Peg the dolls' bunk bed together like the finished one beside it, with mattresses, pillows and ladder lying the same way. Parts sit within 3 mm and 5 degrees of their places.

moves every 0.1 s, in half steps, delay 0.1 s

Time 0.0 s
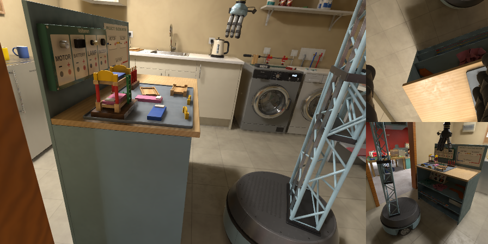C524 R584488601500600500456500410152t500408676i530590678m500590678r470590678e612312569

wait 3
Re503500497
R500498500
Re506502491
Re507504490
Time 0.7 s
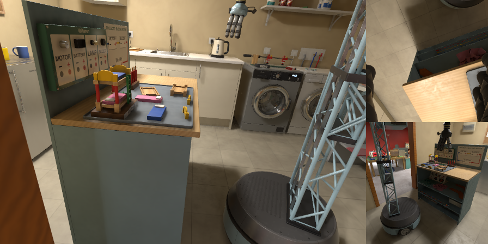C524 R584488601500600500456500410152t500408676i530590678m500590678r470590678e613312568

Re510506490
Re510504490
Re510506490
Re510506487
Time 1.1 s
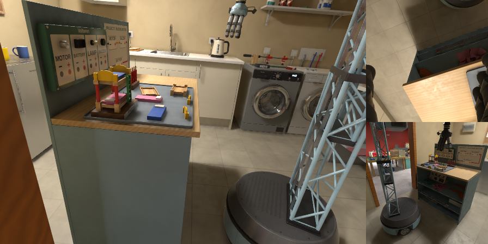C524 R584488601500600500456500410152t500408676i530590678m500590678r470590678e615313566

Re511508486
Re512510484
Re514510483
Re515510481
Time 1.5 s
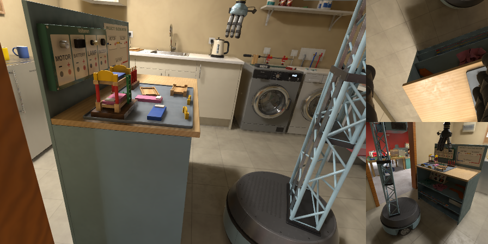C524 R584488601500600500456500410152t500408676i530590678m500590678r470590678e616315563

Re514512480
Re515514479
Re517516477
Re518516476
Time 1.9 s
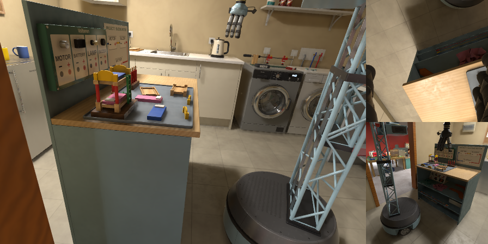C524 R584488601500600500456500410152t500408676i530590678m500590678r470590678e620317559

Re518516476
R500498500e517518474
Re517520474
Re517520474
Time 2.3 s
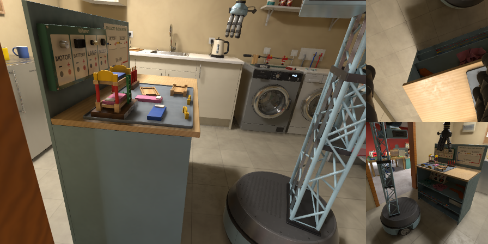C524 R584488601500600500456500410152t500408676i530590678m500590678r470590678e624322552

Re514520474
Re514520474
Re514522474
Re514522474
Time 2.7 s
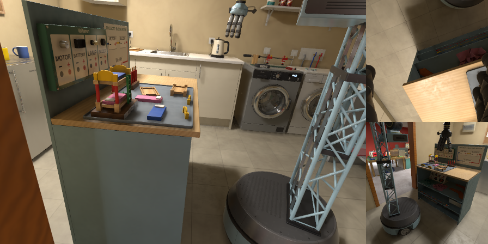C524 R584488601500600500456500410152t500408676i530590678m500590678r470590678e626325548

Re512524476
Re512524476
Re512524476
Re511524474
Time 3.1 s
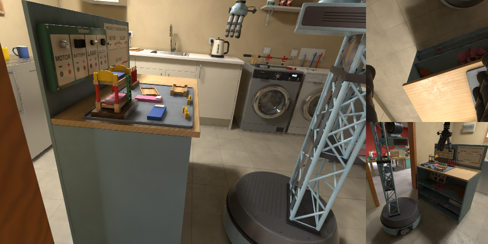C524 R584488601500600500456500410152t500408676i530590678m500590678r470590678e629330542

Re511526474
Re511526474
Re510526476
Re510526476
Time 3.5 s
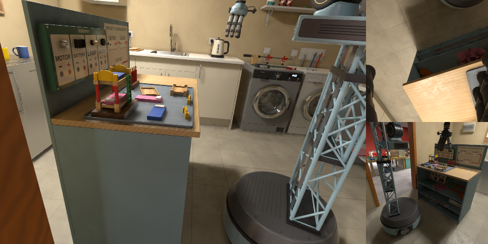C524 R584488601500600500456500410152t500408676i530590678m500590678r470590678e632336536

Re510528476
Re510530476
Re508530474
Re507530476
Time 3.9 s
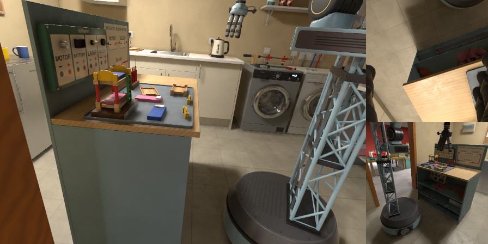C524 R584488601500600500456500410152t500408676i530590678m500590678r470590678e634343529

Re507530476
Re508532477
Re507530479
Re504526482
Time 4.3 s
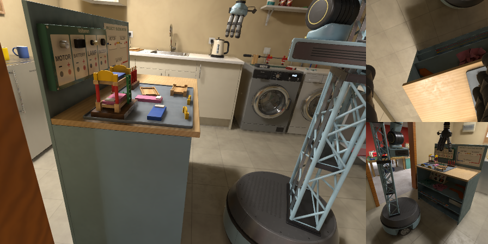C524 R584488601500600500456500410152t500408676i530590678m500590678r470590678e636348525

R500502500e503522486
Re504520487
Re504520490
Re504518490
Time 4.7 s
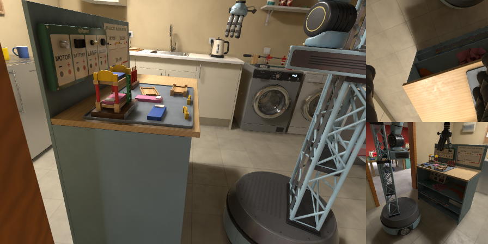C524 R584488601500600500456500410152t500408676i530590678m500590678r470590678e637354522

Re503514491
R500502500e501512493
Re500510494
hold
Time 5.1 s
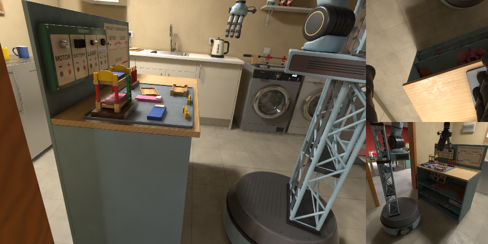C524 R584488601500600500456500410152t500408676i530590678m500590678r470590678e637357520

Re501506499
hold
hold
hold
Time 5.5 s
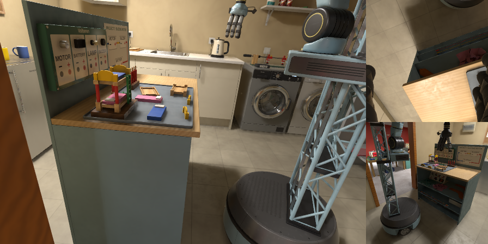C524 R584488601500600500456499410152t500408676i530590678m500590678r470590678e638358519

hold
R481502482t500502500i500498500m500498500r500498500
R458506462500496500500t500506500i500494500m500494500r500494500
R437518444500494500500t500509500i500492500m500492500r500492500
R424530432500492500500t500510500i500491500m500491500r500491500
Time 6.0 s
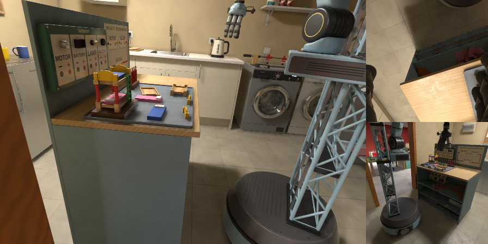C524 R580489597500600500457499410152t500410676i530587679m500587679r470587679e637358518

R420540428500492500500t500510499i500490499m500490499r500490499
R418542426500492500500t500508499i500490499m500490499r500490499
R420542425500492500500t500507500i500490500m500490500r500490500
R420542425499492501500t500506500i500490500m500490500r500490500
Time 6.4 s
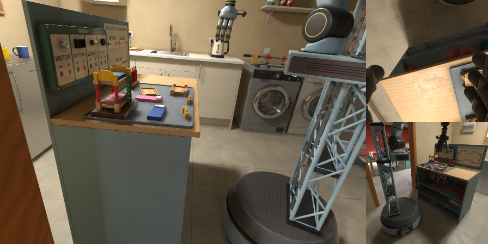C524 R563497582500600500462500407128t500423676i530574678m500574678r470574678e630359518

R418542426500492503500t500507500i500495500m500495500r500495500
R418542426499492501500t500507500i500495500m500495500r500495500
R418544426500492500500t500501500i500498500m500498500r500498500
R418544426500492500500t500508501i500492500m500492500r500492500
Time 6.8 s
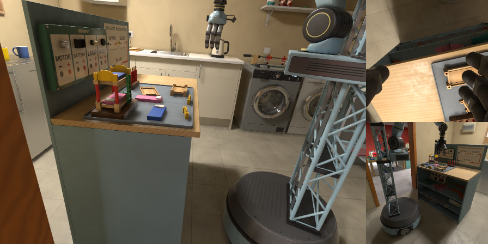C524 R544507563500600500468500405110t500431676i530565678m500565678r470565678e618363521

R418542426500492503500t500500499i500499500m500499500r500499500
R420542428500492503500t500503499
R420542428499492501500t500501499
R420542425499492501500
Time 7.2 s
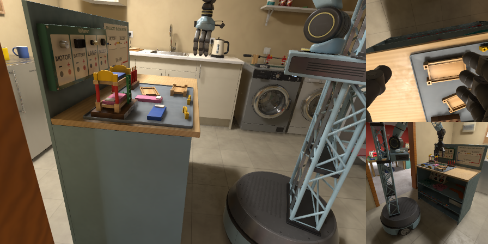C524 R528515549500600500473500404106t500433676i530562678m500562678r470562678e607366523

R420542425501492501500t500501500
R420542425501492501500
R418542426499492501500
R420544428499492501500
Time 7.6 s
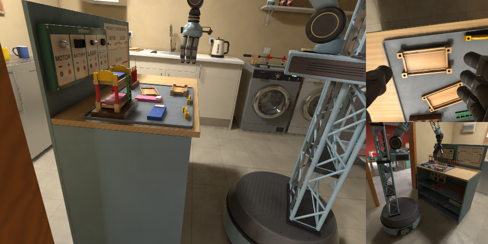C524 R511525533501600500479500402105t500434676i530563678m500563678r470563678e591374522

R420542428500492503500
R418542426500492503500
R420542428501492501500
R420544428500492500500
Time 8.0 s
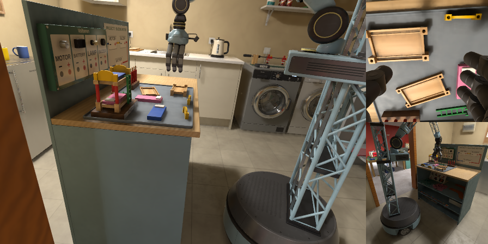C524 R491535515501600500486500401105t500434676i530563678m500563678r470563678e571386518

R421544426499492501500
R422546428500492503500
R425548430500492503500
R431550436500494503500
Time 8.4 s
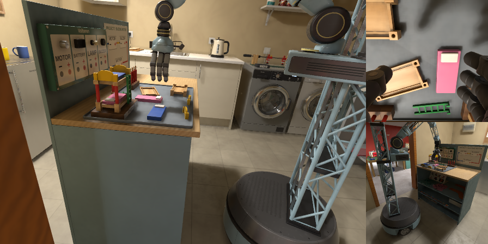C524 R476544501501600500491500400105t500434676i530563678m500563678r470563678e559396513

R451546456500496503500
R471536475
R489520492
R499506499500498500500
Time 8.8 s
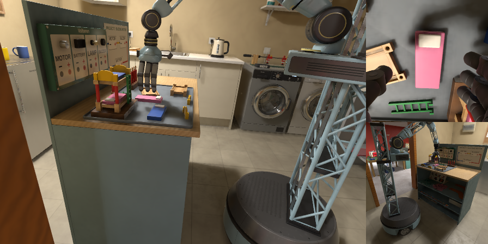C524 R465554490500600500494500400105t500434676i530563678m500563678r470563678e549407508

R500498500
hold
R501502501t500502500i500498500m500498500r500498500
R504516501t500506500i500495500m500495500r500495500
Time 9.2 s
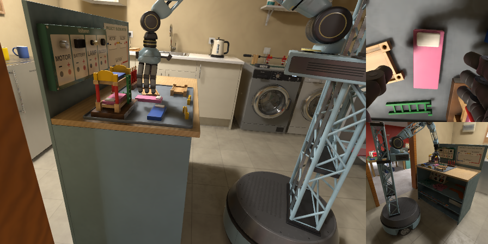C524 R464555489500600500495500400105t500434676i530563678m500563678r470563678e548408508

R507534498499502501500t500509500i500491500m500491500r500491500
R506548497t500511500i500489500m500489500r500489500
R504552499i500489500m500489500r500489500
R503542500t500506500i500489500m500489500r500489500
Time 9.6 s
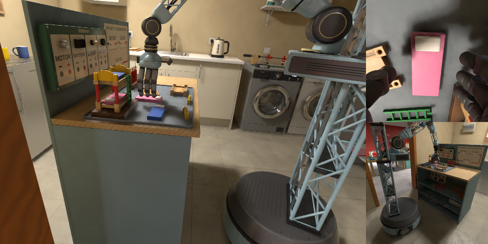C524 R465561489500600500494500400089t500442676i530554678m500554678r470554678e546411508

R501528501t500505500i500489500m500489500r500489500
R501512501t500507500i500489500m500489500r500489500
Rt500509500i500490500m500490500r500490500
Rt500511500i500495500m500495500r500495500
